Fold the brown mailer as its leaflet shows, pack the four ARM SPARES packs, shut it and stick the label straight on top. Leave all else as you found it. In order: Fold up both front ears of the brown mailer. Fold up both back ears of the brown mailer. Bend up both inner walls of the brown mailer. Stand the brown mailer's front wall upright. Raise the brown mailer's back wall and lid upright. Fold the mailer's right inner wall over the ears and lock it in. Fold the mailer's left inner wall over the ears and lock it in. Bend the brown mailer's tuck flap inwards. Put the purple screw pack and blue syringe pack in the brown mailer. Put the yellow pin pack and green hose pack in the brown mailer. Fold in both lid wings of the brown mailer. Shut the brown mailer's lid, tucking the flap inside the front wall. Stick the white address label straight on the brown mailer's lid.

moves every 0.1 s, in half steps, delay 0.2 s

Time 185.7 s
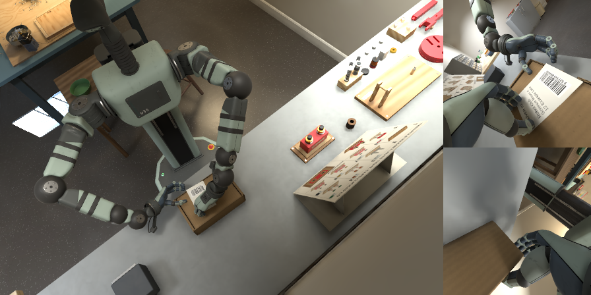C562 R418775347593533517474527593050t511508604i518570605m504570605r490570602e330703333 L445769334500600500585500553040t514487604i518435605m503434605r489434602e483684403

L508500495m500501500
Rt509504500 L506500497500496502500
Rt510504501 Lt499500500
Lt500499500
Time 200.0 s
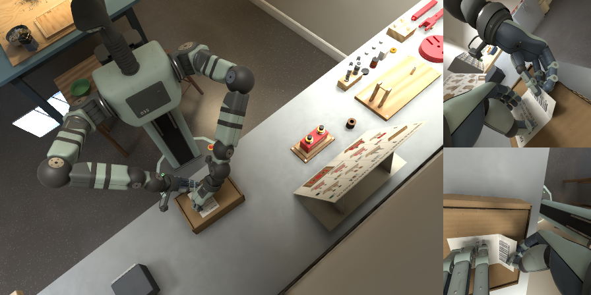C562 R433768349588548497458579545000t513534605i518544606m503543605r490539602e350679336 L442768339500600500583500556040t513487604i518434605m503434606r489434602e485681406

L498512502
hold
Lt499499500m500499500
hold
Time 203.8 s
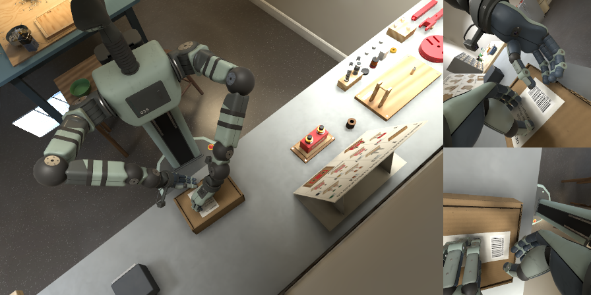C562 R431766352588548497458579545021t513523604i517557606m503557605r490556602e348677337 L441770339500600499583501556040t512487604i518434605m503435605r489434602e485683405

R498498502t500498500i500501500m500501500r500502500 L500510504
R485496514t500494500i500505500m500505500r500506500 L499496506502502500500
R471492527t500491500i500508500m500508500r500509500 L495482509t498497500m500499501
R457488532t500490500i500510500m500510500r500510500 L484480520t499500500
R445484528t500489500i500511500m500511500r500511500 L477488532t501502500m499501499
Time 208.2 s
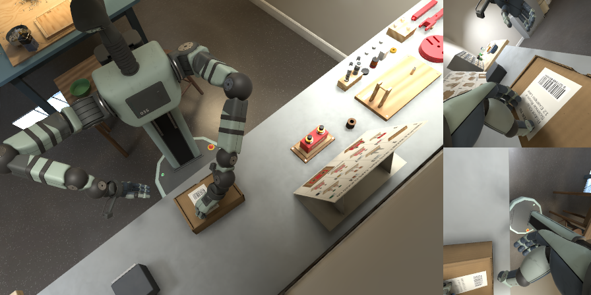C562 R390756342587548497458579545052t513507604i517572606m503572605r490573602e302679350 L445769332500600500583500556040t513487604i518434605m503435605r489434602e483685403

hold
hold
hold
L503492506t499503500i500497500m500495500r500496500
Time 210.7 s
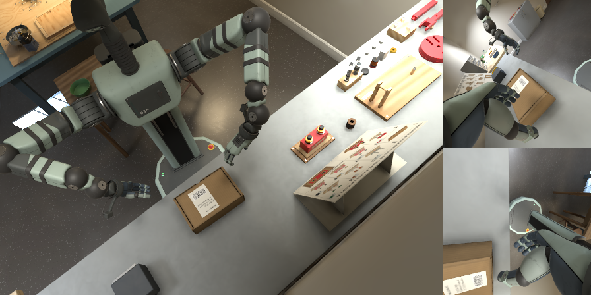C562 R390756342587549497458579545052t513507604i517572606m503572605r490573602e302679350 L476742373500600500583500556062t512498604i518424605m503423605r489423602e500666449

hold
hold
hold
hold
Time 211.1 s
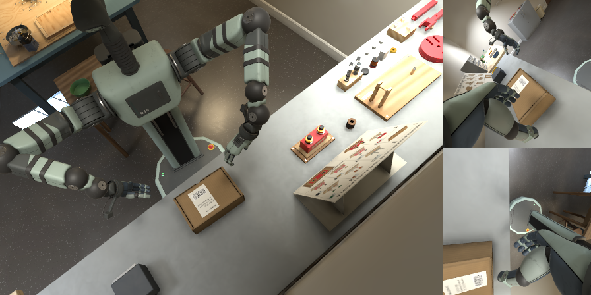C562 R390756342587549497458579545052t513507604i517572606m503572605r490573602e302679350 L476742373500600500583500556062t512498604i518424605m503423605r489423602e500666449

hold
hold
hold
hold
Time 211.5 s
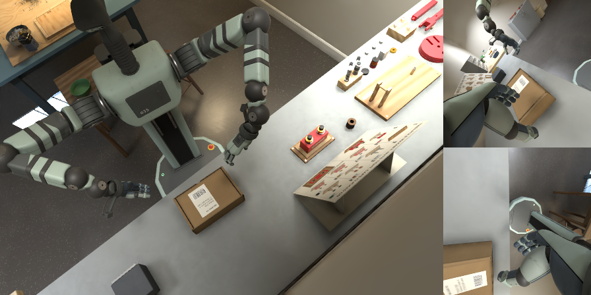C562 R390756342587549497458579545052t513507604i517572606m503572605r490573602e302679350 L476742373500600500583500556062t512498604i518424605m503423605r489423602e500666449

done
